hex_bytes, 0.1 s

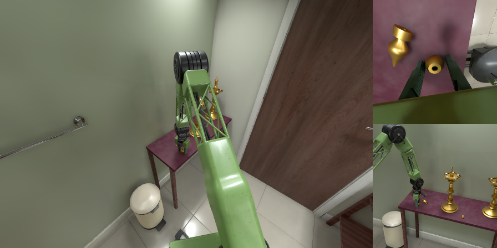R -31 799 731, 1 100 0, 84 -1 -54, 48. Base. Head -9 35. Camera 1504, 0 58 81, 100 0 0

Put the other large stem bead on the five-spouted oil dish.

80080180080C7F98028A0800800800800800
